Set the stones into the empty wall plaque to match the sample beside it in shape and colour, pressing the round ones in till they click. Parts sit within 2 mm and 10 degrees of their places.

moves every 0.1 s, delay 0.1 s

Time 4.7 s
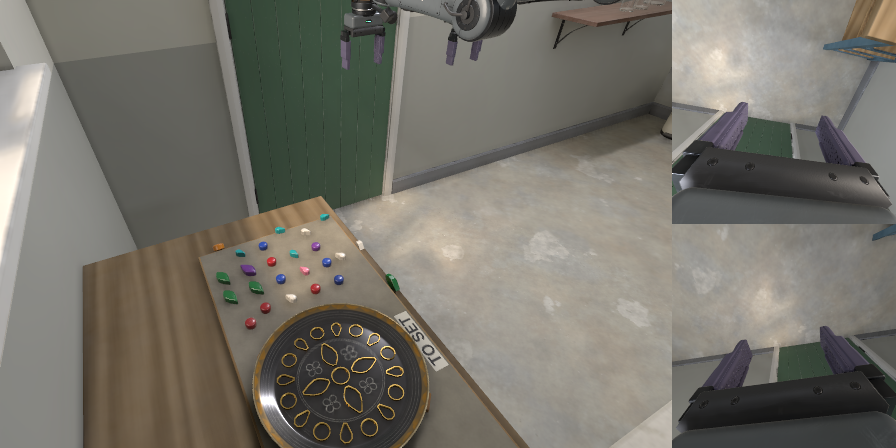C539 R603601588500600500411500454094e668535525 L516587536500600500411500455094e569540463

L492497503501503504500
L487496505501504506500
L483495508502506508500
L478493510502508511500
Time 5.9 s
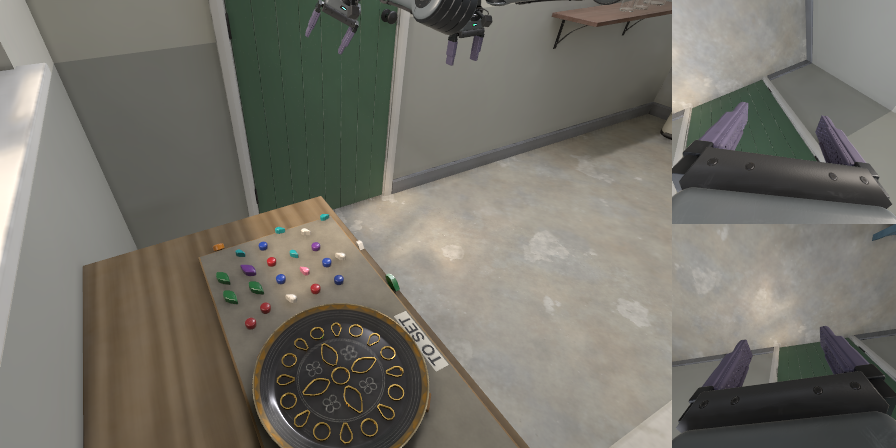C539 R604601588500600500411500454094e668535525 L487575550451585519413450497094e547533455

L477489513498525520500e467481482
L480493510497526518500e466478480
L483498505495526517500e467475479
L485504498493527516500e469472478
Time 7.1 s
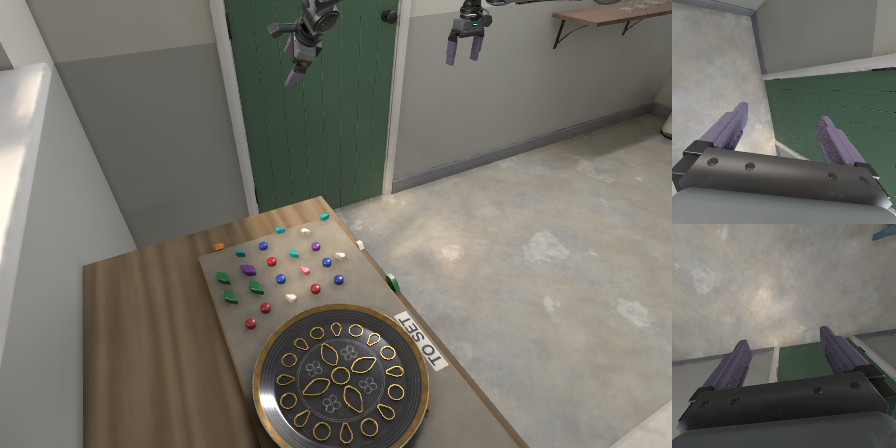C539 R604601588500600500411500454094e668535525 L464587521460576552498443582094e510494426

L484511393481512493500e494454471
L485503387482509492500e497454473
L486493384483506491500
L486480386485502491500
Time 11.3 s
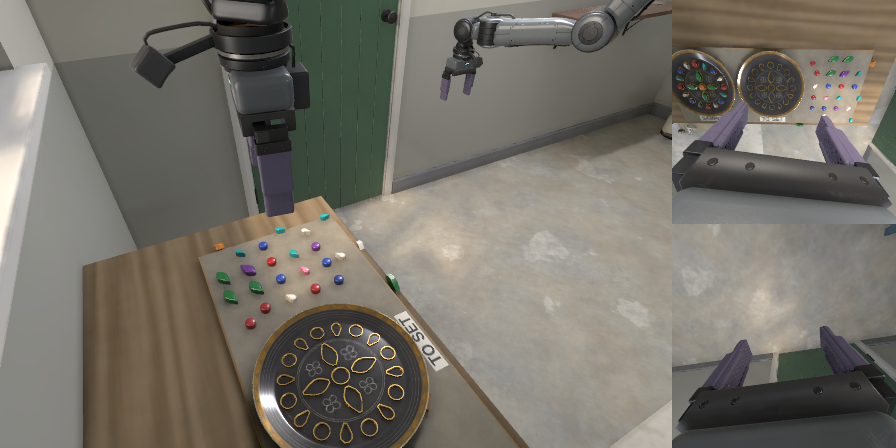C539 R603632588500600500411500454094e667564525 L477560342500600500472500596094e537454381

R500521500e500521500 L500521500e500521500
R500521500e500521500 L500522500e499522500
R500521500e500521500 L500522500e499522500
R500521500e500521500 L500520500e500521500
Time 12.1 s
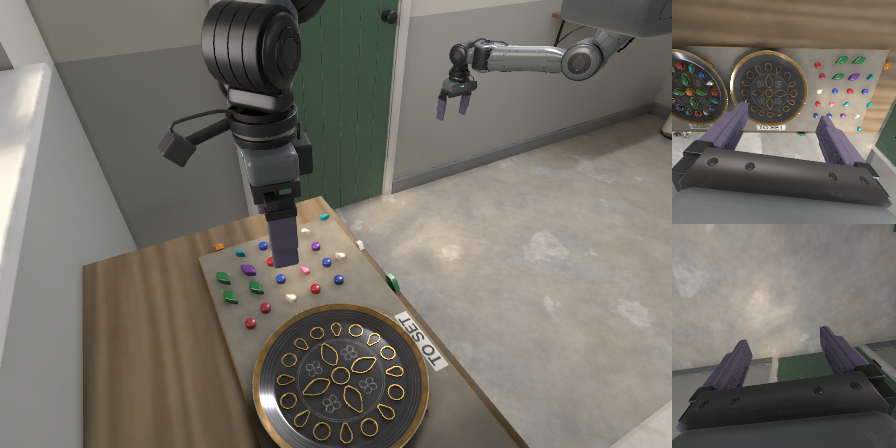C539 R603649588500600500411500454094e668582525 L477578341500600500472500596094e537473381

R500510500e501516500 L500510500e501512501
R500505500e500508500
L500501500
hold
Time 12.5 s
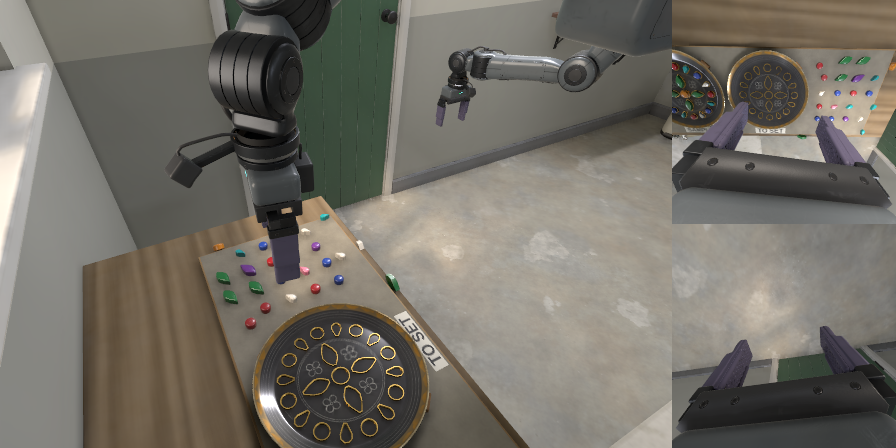C539 R604655588500600500411500454094e668589525 L477584342500600500472500596094e538478381

hold
hold
hold
R500502500 L500502500
R500506500e500505500 L500506500e499506500
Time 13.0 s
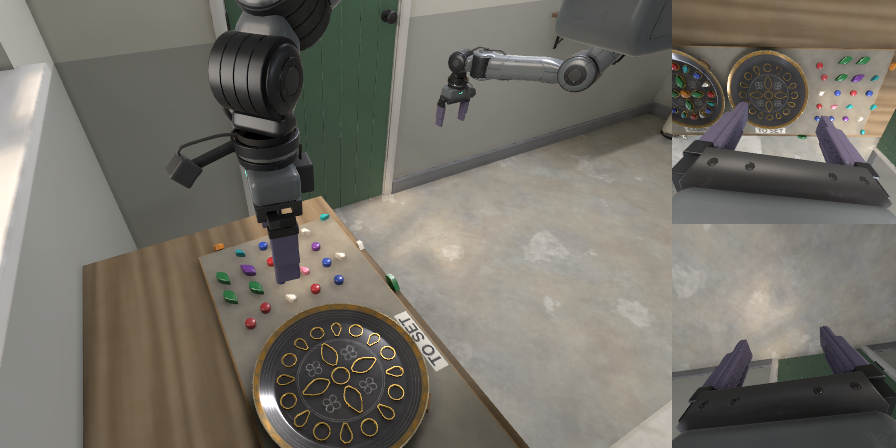C539 R603655588500600500411500454094e668589525 L477584342500600500472500596094e538478381

R500511500e500512500 L500511500e499512500
R500516500e500517500 L500516500e500517500
R500520500e500519500 L500520500e500520500
R500524500e500520500 L500524500e499523499
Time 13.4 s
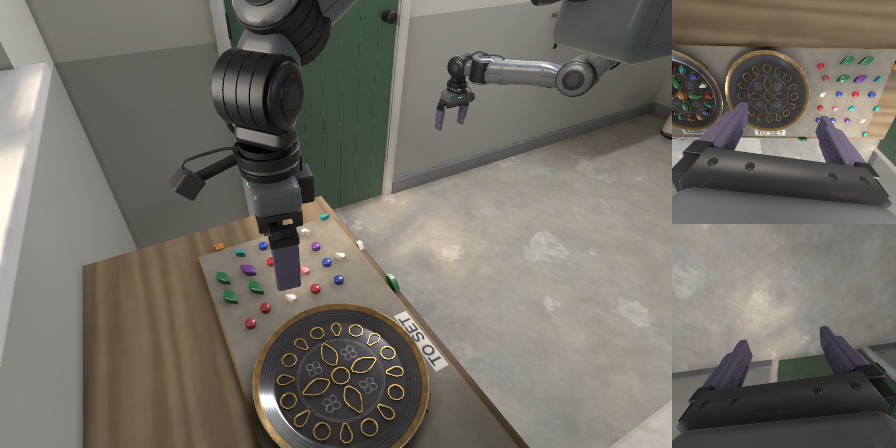C539 R603660588500600500411500454094e668593525 L477588342500600500472500596094e538483381

R500525500e500520500 L500526500e499524499
R500522500e500520500 L500523500e499522500
R500520500e500520500 L500520500e500520501
R500520500e500520500 L500519500e500520500
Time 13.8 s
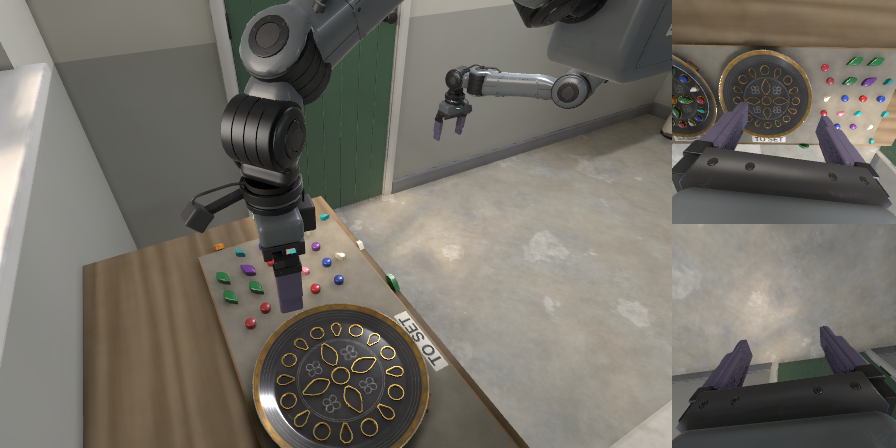C539 R604670588500600500411500454094e668602525 L477599342500600500472500596094e537493381

R500521500e500520500 L500520500e500521500
R500522500e500520500 L500521500e499521500
R500520500e500520500 L500520500e499520500
R500518500e500520500 L500519500e500520500
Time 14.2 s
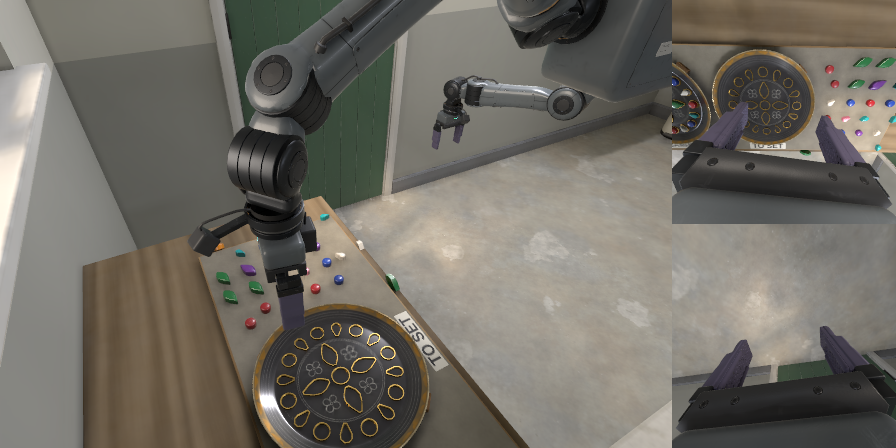C539 R603680588500600500411500454094e668611525 L477608342500600500472500596094e537502381

R500520500e500520500 L500520500e500520500
R500521500e500520500 L500521500e499521500
R500519500e500520500 L501520500e500520500
R500519500e500520500 L500519500e500520500
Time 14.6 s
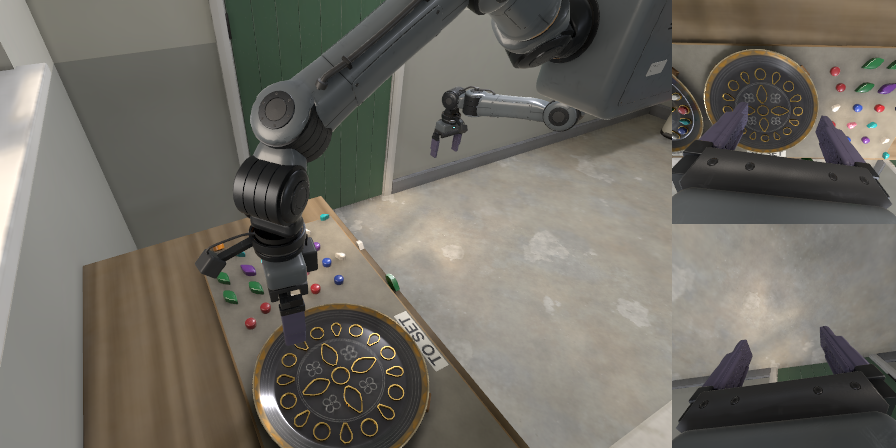C539 R604689588500600500411500454094e668620525 L477617342500600500472500596094e537510381

R500520500e500520500 L500519500e500520500
R500521500e500520500 L500520500e499521500
R500521500e500520500 L500521500e499521500
R500519500e500520500 L500520500e499520500
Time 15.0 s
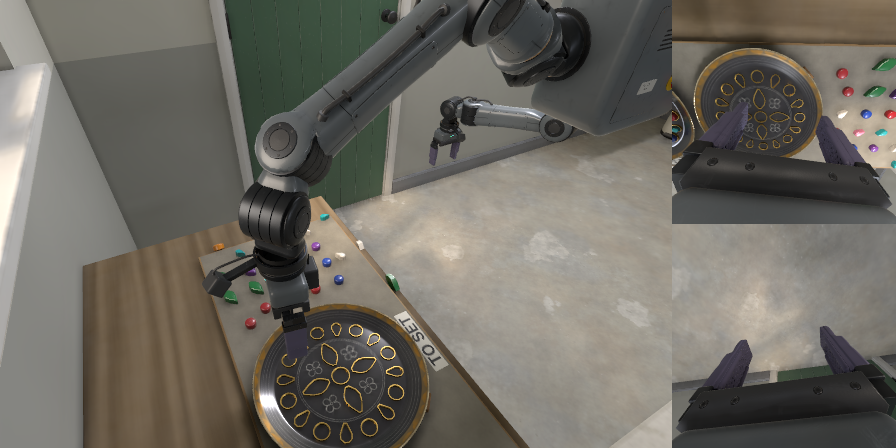C539 R603697588500600500411500454094e668629525 L477626341500600500472500596094e537519381

R500518500e500520500 L500519500e500519500
R500519500e500520500 L500518500e500519500
R500518500e500521499 L500517500e500519501
R500513500e501520499 L500513500e501516501
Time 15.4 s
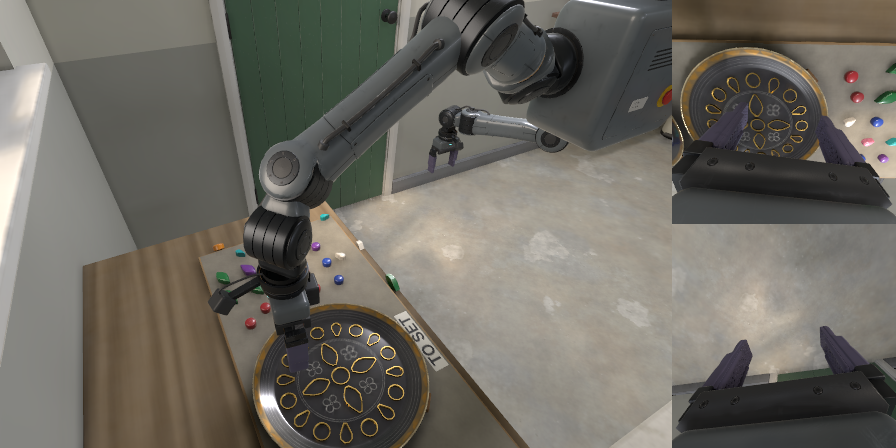C539 R603706588500600500411500454094e668638525 L477634342500600500472500596094e537528381

R500507500e501512500 L500508500e501510501
hold
R500501500
hold
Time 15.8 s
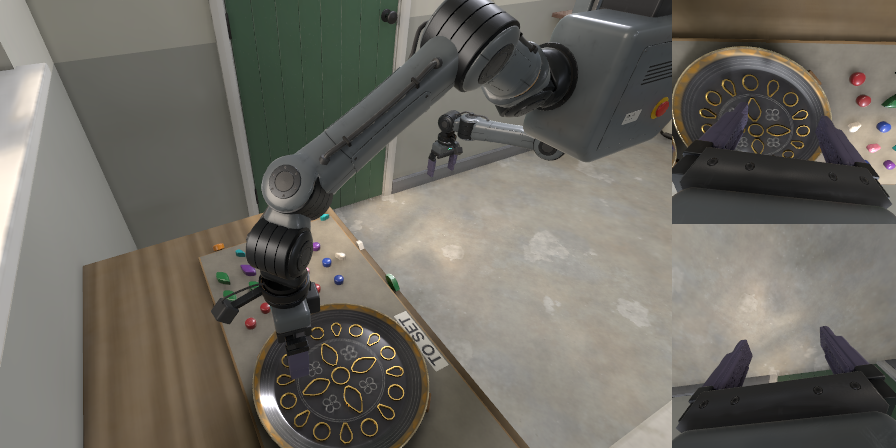C539 R604709588500600500411500454094e668643525 L477638341500600500472500596094e538532381

hold
hold
L497501507500499500460
L492501515500498500460
L487502523500496499460
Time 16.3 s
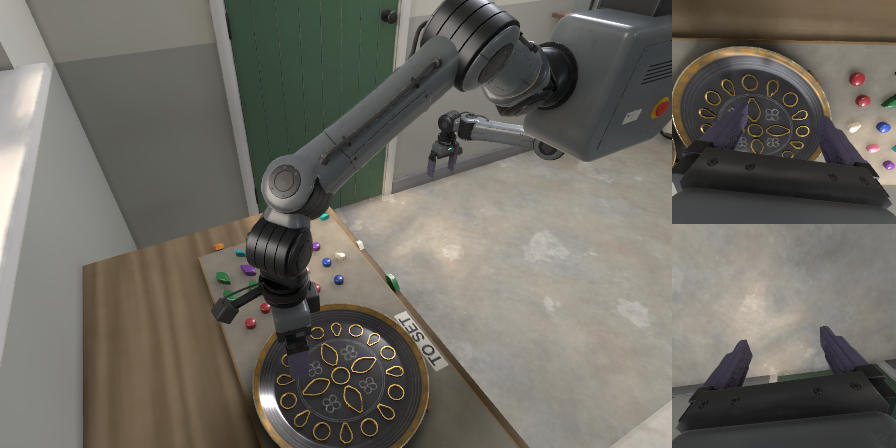C539 R604710588500600500411500454094e668643525 L477638342500600500471500596094e537532382

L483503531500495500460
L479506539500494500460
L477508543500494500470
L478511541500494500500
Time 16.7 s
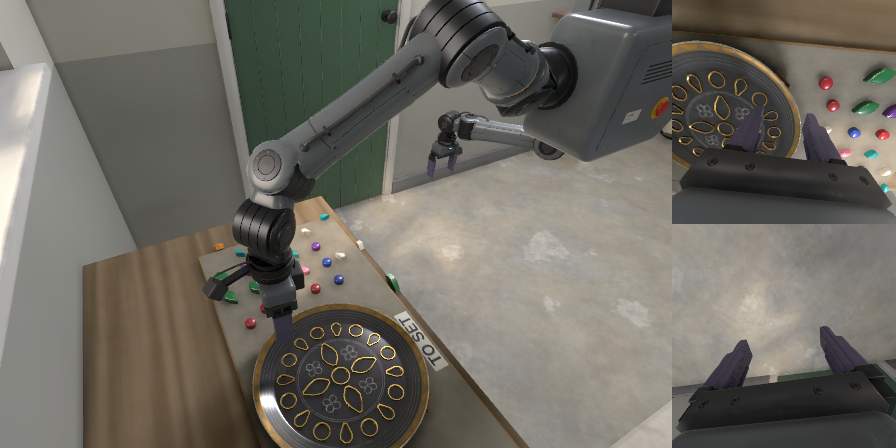C539 R604710588500600500411500454094e668643525 L469639356500600500464500593054e534532385

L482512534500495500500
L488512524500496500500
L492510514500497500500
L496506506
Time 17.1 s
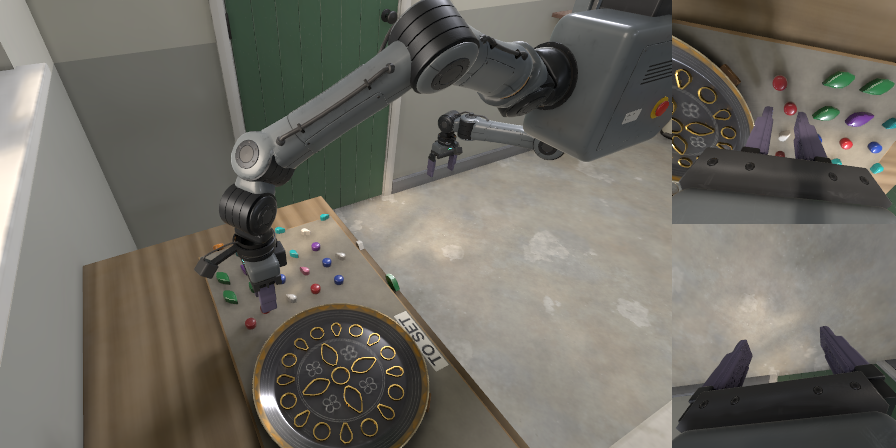C539 R603709588500600500411500454094e668643525 L461644371500600500457500590032e528536388

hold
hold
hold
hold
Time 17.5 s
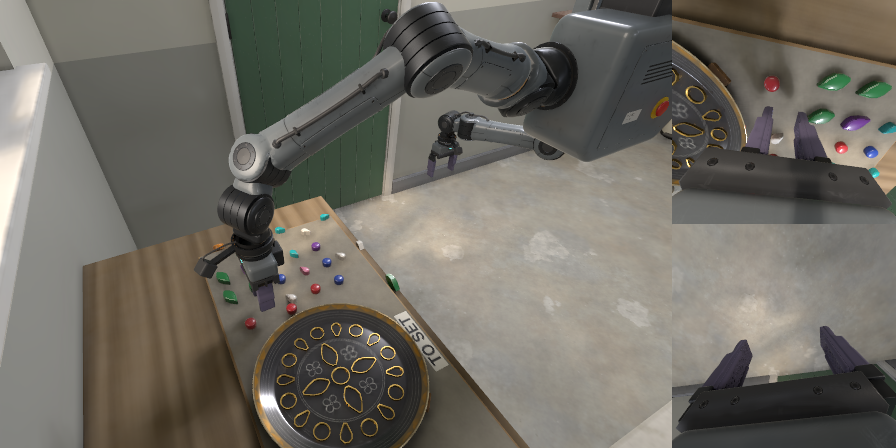C539 R604710588500600500411500454094e668643525 L460646372500600500456500590032e527537389

hold
L501500500500504500500
L503499500501508500500
L504499499500513500500
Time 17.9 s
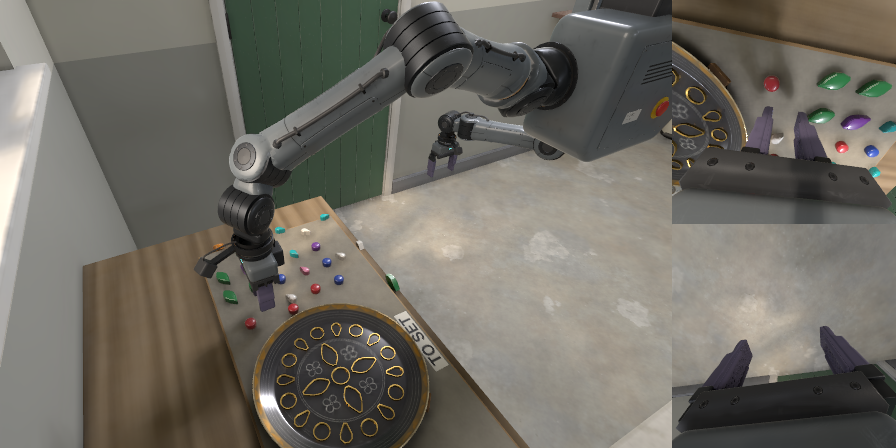C539 R604710588500600500411500454094e668643525 L461646372500600500458500591032e527537389

L505499499500518501500
L507499500500522500500
L508499499500526500500
L509500500500529500500e504492501
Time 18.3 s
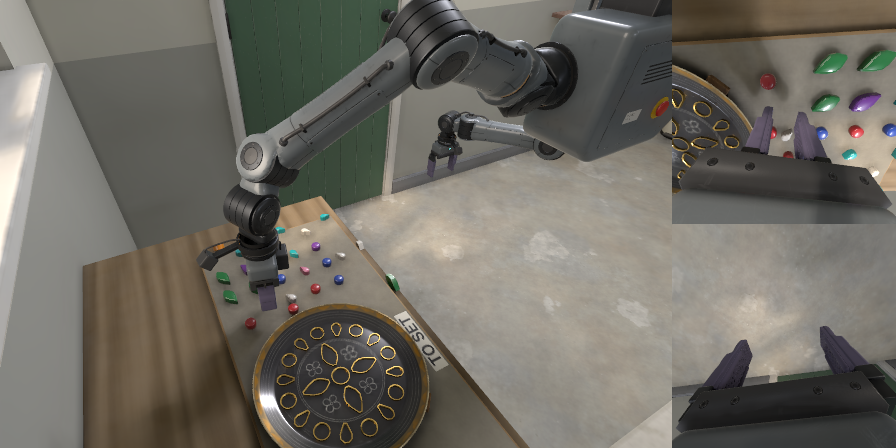C539 R604710588500600500411500454094e668643525 L463645372500600500483500599032e528534390

L510500499500530500500
L510500499500530500500
L510500499500530500500
L509500500501530500500
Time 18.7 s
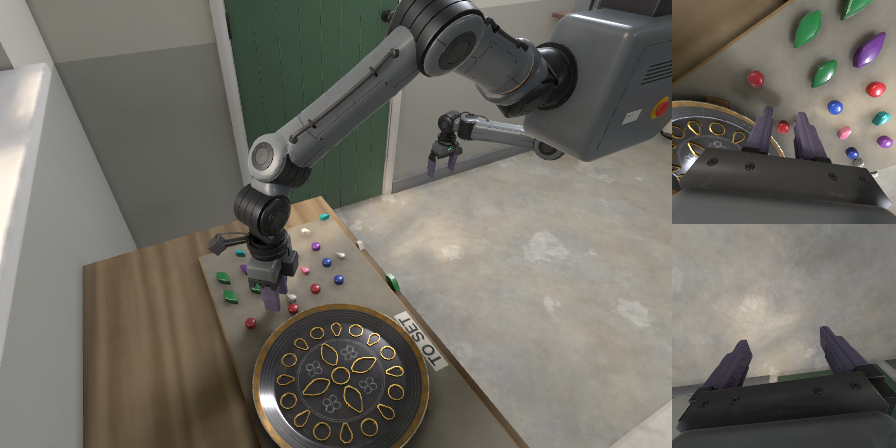C539 R604710588500600500411500454094e668643525 L467645372500600500528500596032e529530391

L509500499500530500500
L509501499500530500500
L509501500500528500500
L508501500500525500500
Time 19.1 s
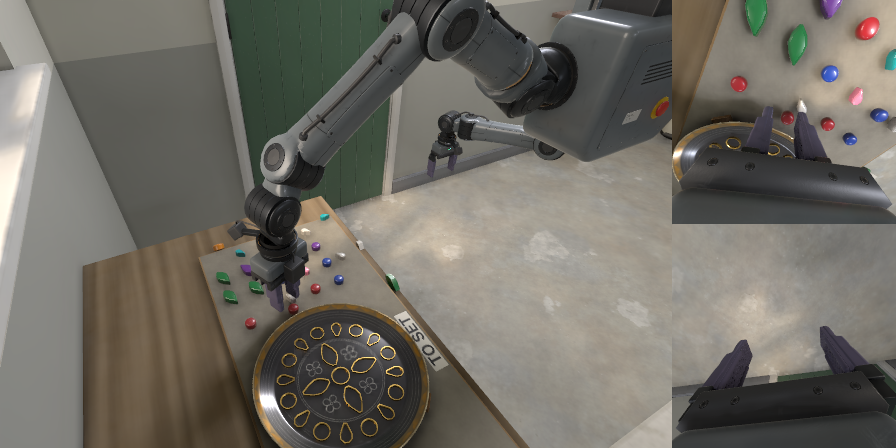C539 R604710588500600500411500454094e668643525 L471645371500600500564500577032e529526394

L506501499500521500500
L505501499500515500500
L503501500500510500500
hold
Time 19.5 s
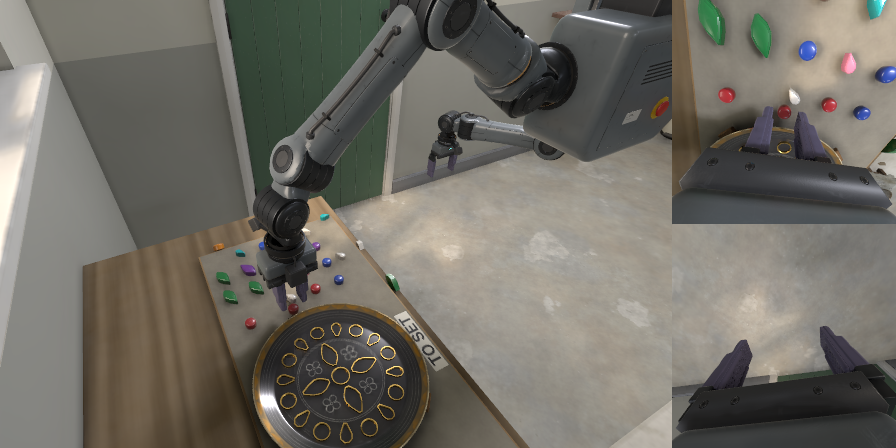C539 R604710588500600500411500454094e668643525 L474646371500600500587500550032e529524397

hold
hold
L500507500
L499514500
